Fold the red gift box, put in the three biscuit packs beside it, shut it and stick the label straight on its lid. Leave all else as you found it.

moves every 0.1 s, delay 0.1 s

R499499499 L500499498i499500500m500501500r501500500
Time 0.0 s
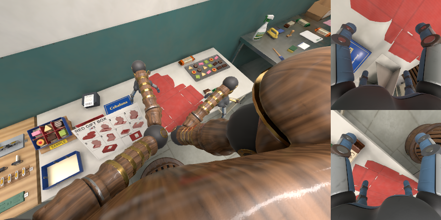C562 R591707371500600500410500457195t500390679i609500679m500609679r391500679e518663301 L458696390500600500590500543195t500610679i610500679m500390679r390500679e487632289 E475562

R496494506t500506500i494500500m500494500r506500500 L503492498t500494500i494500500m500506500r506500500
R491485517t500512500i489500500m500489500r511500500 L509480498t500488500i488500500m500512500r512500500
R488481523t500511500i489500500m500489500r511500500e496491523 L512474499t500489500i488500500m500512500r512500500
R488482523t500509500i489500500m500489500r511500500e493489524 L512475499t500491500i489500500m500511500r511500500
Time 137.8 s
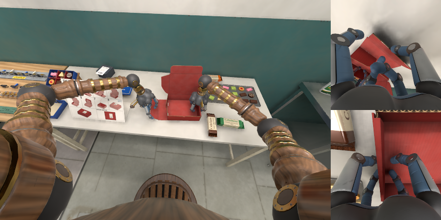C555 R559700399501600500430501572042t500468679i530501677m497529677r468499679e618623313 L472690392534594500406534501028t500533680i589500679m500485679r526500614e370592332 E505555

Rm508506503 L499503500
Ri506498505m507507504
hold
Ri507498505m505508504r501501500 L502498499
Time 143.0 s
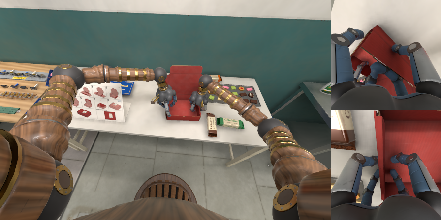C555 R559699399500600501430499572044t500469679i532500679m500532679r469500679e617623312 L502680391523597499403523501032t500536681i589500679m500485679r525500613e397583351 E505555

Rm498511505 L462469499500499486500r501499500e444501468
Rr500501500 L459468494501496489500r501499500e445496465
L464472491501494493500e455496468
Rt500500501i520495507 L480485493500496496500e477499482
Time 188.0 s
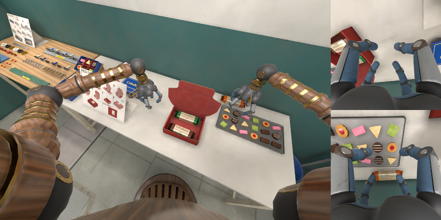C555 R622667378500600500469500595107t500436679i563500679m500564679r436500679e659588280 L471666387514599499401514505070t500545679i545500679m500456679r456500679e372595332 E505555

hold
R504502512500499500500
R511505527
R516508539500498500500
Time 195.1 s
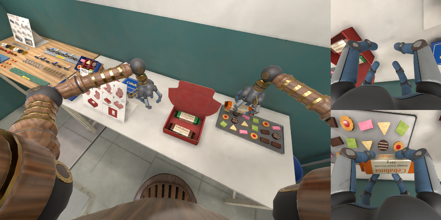C555 R628669375499600500461500592077t500448678i551498678m498544678r455501678e661589276 L471666387514599499401514505070t500545679i545500679m500456679r456500679e372595333 E505555

R480497438e509504456
R478497439499499501500e506504458
R474498440e504504461
R469499443m506491496e501505468
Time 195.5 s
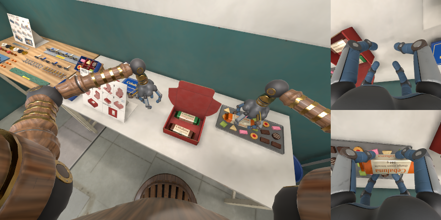C555 R620668349499600500460500592077t500448678i550498678m497544678r455501678e666590254 L471666387514599499401514505070t500545679i545500679m500456679r456500679e372595333 E505555

R458499454
R448498468
R441498488
R438498506
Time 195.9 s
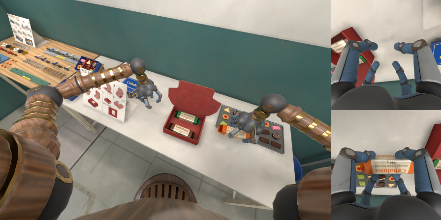C555 R603668329499600500460500592077t500448678i550498678m498544677r455501678e665594245 L471665388514599499401514505070t500545679i545500679m500456679r456500679e372595334 E505555

R439498519e483515567
R441498526e479513570
R443498528e473513568
R443498528e468512565
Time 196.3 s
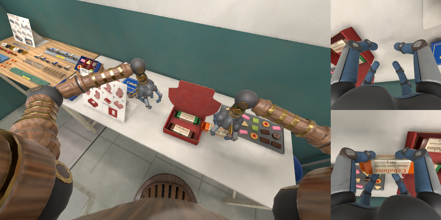C555 R578668336499600498460501592077t500448678i550498678m498544677r455501678e659600271 L472666388514599499401514505070t500545679i545500679m500456679r456500679e373595333 E505555

R445498529e465510561
R445499531500501501500i489507496m507491497e461509558
R446501533e458507555
R450504532e459505548
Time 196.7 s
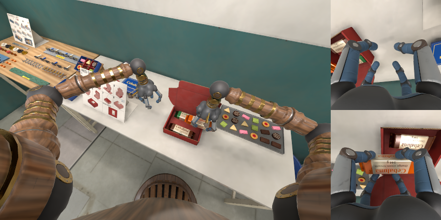C555 R553667349499600497461502592077t500448678i550498678m498544677r455501678e643605298 L472666387514599499401514505070t500545679i545500679m500456679r456500679e373595333 E505555

R463509523
R479513513502501500500
R492509504
R499502500
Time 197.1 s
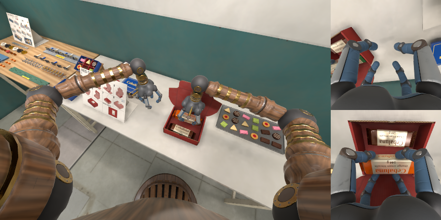C555 R536671359499600497462502592077t500448678i550498678m498544677r455501678e630607313 L472666387514599499401514505070t500545679i545500679m500456679r456500679e373595332 E505555

R502499499
hold
hold
hold
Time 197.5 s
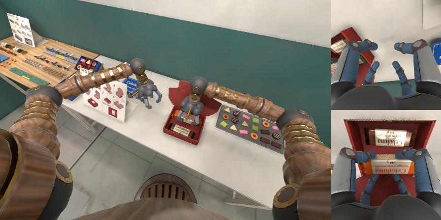C555 R536672360499600498462501592077t500448678i550498678m498544677r455501678e629608313 L472665387514599499401514505070t500545679i545500679m500456679r456500679e373595333 E505555

R500499500
R501499500
hold
Rm508491497
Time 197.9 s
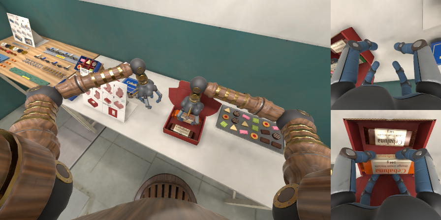C555 R536672360499600498462501592077t500448678i550498678m498544677r455501678e629608313 L472665387514599499401514505070t500545679i545500679m500456679r456500679e373595333 E505555

hold
hold
R500508497501501500500
R499517496501503500500
R499522496501503500500
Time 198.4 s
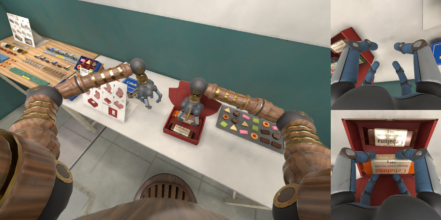C555 R536675360499600499463501593077t500448678i551498678m498544677r455501678e629609312 L472665387514599499401514505070t500545679i545500679m500456679r456500679e373595333 E505555

R499524496501502499500
R499525497e496509497
R499524498501501500500e497508496
R501517499
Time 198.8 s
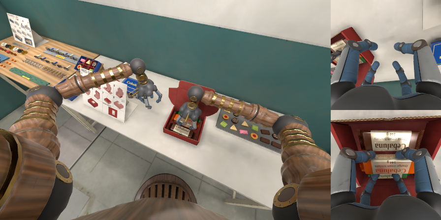C555 R535686359500600500466500594077t500448678i551498678m498544677r455501678e628614310 L472666387514599499401514505070t500545679i545500679m500456679r456500679e373595333 E505555

R501510499
R500504499i488508497m509491497
R500503499
hold
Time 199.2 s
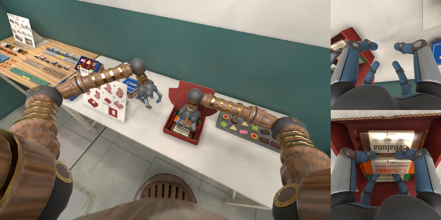C555 R536690359500600500466500594077t500448678i551498678m499544677r456501678e627616309 L472666387514599499401514505070t500545679i545500679m500456679r456500679e373595333 E505555

hold
R500502499t500504499i494504499m504496499r506496499 L500489500501502499500t500494500i495500500m500506500r505500500
R500500499t500501500i499500500m500499500r500500501 L500478501501504497500t500488500i489500500m500511500r511500500
Rt500499500i501500500m500501500r499500500 L500469501502506496500t500488500i488500500m500512500r512500500
R500499498t500498500i502501500m501502500r498499500 L500463502503508495500t500496498i495500498m500505498r505500498
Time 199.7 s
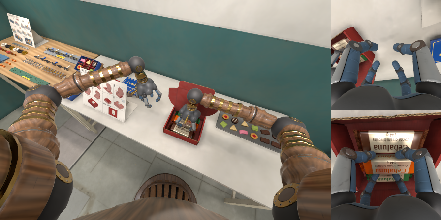C555 R535690359500600500466500594078t500447678i551498678m498545677r455502678e627616309 L472661388516599500402516508060t500539679i541500679m500460679r460500679e372594332 E505555

R501498498t500498500i503501500m501502500r498499500 L499461502502509495500t500489495i483500493m500517493r517500493e493485500
R501496499t500497500i503501500m501502500r498499500 L497461503502509495500t500499500i499500500m500501500r501500500e493484500
R501492499i502501500m501502500r498499500 L496461505503510494500t500492498i490500497m500510497r510500497e493488498
R500488499i501501500m501504500r496499500 L494463507503511493500t500488495i483500492m500517492r517500492e492491496
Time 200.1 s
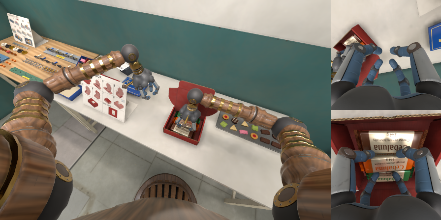C555 R536689359500600500466500594083t500444678i554498678m498547677r452502678e627616309 L471645389524597501405523521035t500528676i527500675m500474675r474500675e368587331 E505555

R500483499t500501500m501506500r493499500 L490466511504514491500t500503501i503500502m500496502r496500502e492496494
R500477498i501501500m501506501 L486469516505516490500t500507504i509500505e492500493
R501469495500499500500m501505501 L481474520505518489500t500510505e494504493
R502462491500497500500r498499500 L478478522505519488500e496507494
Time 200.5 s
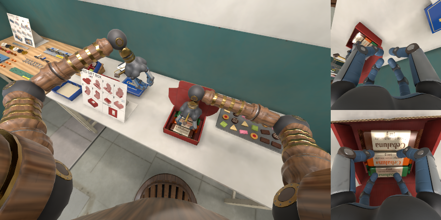C555 R536682359500600501466499594089t500444678i555499678m499552678r447501678e628613310 L467629395536593501415532542034t500528677i526500676m500474676r474500676e363585328 E505555

R507461487501490501500 L477481524506519487500e500509497
R513463483502482502500 L478484524506519488500e504508501
R516469482502477503500 L482487519505516490500
R517476483502476503500 L488491513504511493500
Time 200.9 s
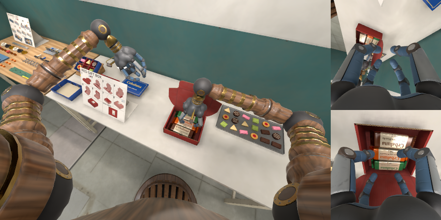C555 R539665354498600503452497588091t500444678i556499678m500555678r445500678e635605309 L458621405552585495438542567043t500532679i531500679m500469678r469500678e363588326 E505555

R517480484502476503500 L495495506503506497500
R517481483502476503500e522482481
R516482484503476503500
R516483485503477503500 L500499499
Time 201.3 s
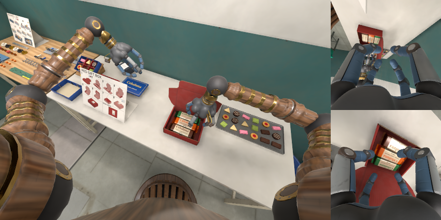C555 R545656347492600505424491564091t500444678i556499678m500555678r445500678e646597301 L454618409557582492449543575043t500532679i531500679m500469678r469500678e364589327 E505555

R512486487502482502500 L500499499
R509489491501487501500
R505494495500493501500
hold
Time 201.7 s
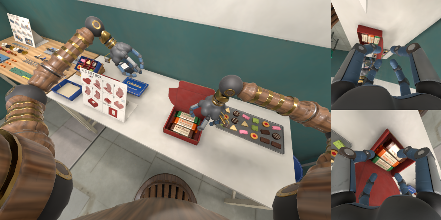C555 R551650342487599506409486539091t500444678i556499678m500555678r445500678e653592293 L454618409557582492449542575043t500532679i531500679m500469678r469500678e363589327 E505555

hold
hold
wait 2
L501498499
R500500498 L501498499
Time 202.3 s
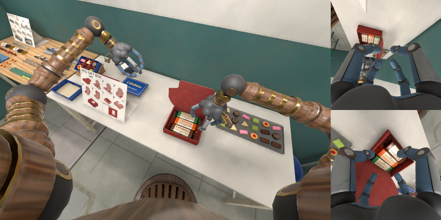C555 R551649342487599505409486538091t500444678i556499678m500555678r445500678e653592292 L454618409557582492449542575043t500532679i531500679m500469678r469500678e364589327 E505555

hold
hold
hold
B499502495
B495508483
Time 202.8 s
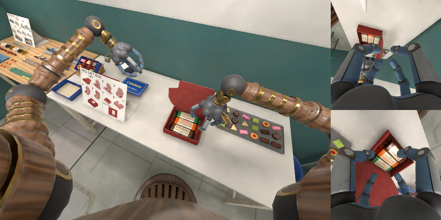C555 R551649341487599505409486538091t500444678i556499678m500555678r445500678e653592292 L454618409557582492449542575043t500532679i531500679m500469678r469500678e364589327 E505555

B490516465
B486524450
B483528441
B482529439
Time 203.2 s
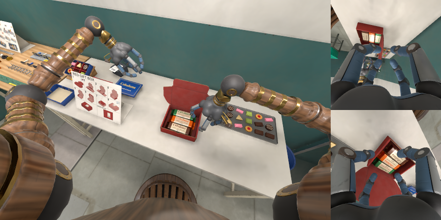C555 R551650341486599505409486538091t500444678i556499678m500555678r445500678e652592291 L454618409557582492449542575043t500532679i531500679m500469678r469500678e363589326 E505555

B484527442
B487523451
B491516465
B496507484
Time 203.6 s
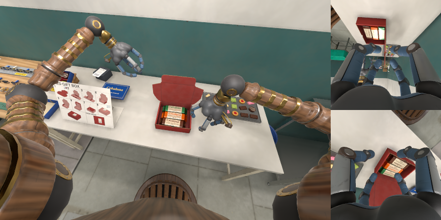C555 R551649342487599505409486538091t500444678i556499678m500555678r445500678e654592293 L455618410557582493449542575043t500532679i531500679m500469678r469500678e364589328 E505555

hold
hold
hold
hold
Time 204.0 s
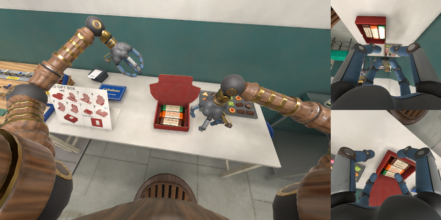C555 R551650342487599505409486538091t500444678i556499678m500555678r445500678e653592291 L454618409557582492449542575043t500532679i531500679m500469678r469500678e364589327 E505555

hold
hold
hold
hold
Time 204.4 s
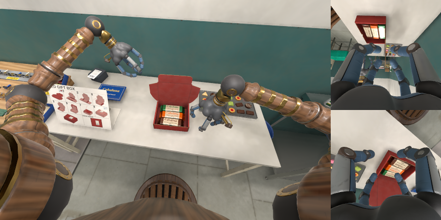C555 R551649341487599505409486538091t500444678i556499678m500555678r445500678e653592292 L454618409557582493449542575043t500532679i531500679m500469678r469500678e364589327 E505555

hold
R503495510502494502500t500501500m500499500r501500500 L508509497
R506489522505487505500t500506500i494501500m500493500r507500500 L515520495
R510486533507482507500t500511500i489501500m500489500r511500500 L521529494
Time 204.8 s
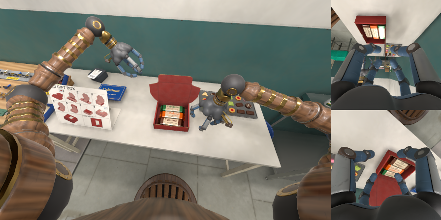C555 R551649343485599506407484534091t500445678i556499678m500555678r445500678e654592291 L456620409557582493449542575043t500532679i531500679m500469678r469500678e364590327 E505555

R511483541509479508500t500511500m500489500r511500500 L525533494e511518502
R511482543509478509500t500511500i489500500m500489500r511500500 L522529495e510514503
R512482543509477509500t500511500i489500500m500489500r511500500 L515521496e508511502
R511482543510477509500t500511500i489500500m500489500r511500500 L507510498
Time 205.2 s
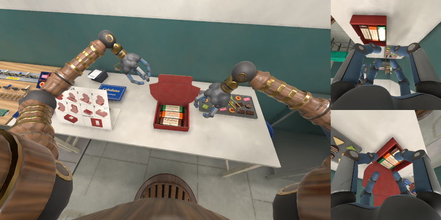C555 R555642361471595510404471502067t500457678i545500678m500543679r456500679e655591289 L465633407557582492449543575043t500532679i531500679m500469678r469500678e368597328 E505555

R510482543510477509500t500504500i490500500m500495500r505500500 L502502498
R509483543510477509500t500504500i496500500m500495500r505500500e490504516
R508485544510477509500t500499500i501500500m500499500r501500500e487502522
R506489545510478508500t500506498i494500497m500492497r508500497e482504527
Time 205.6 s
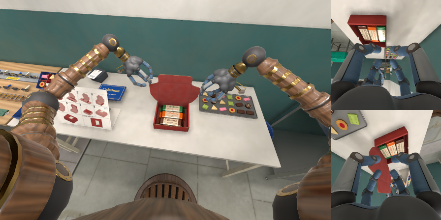C555 R559634380454589509415460465049t500466679i533500678m500534679r466500679e653592292 L467636407557582493449542575043t500532679i531500679m500469678r469500678e368599328 E505555

R501496542509479508500t500501500i498500500m500499500r502500500e478506530
R492508527506486505500t500504499i494500498m500494498r506500498
R486517510504495502500t500508497i488500495m500487495r513500495
R489513500502499500500t500499501i501500501m500502501r498500501
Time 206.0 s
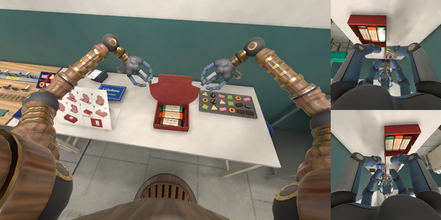C555 R559633397443582503435457437041t500469678i531500677m500530678r470500678e645594303 L467636407557582493449542575043t500532679i531500679m500469678r469500678e368599327 E505555

R496504498i504500503
hold
hold
L500500500
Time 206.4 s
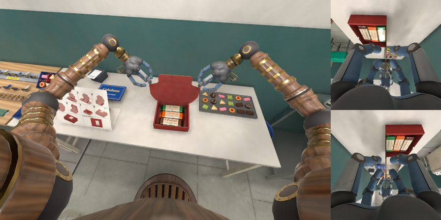C555 R556636398442582503436457436042t500469679i531500678m500531678r470500678e643597304 L467636406557582493449542575043t500532679i531500679m500469678r469500678e368599327 E505555

hold
L499500499
L499500499
hold
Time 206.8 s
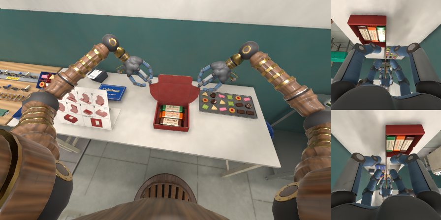C555 R556636398443582503436457436044t500468679i531500679m500532679r468500679e643597303 L467636407557582492449542575043t500532679i531500679m500469678r469500678e368599327 E505555

hold
R496506499t500503500i497500500m500498500r502500500 L504505499t500497500i497500500m500502500r502500500
R491512499t500508500i492500500m500492500r508500500 L509512498t500491500i492500500m500508500r507500500
R488516500t500511500i489500500m500489500r511500500 L512516497t500489500i489500500m500511500r511500500
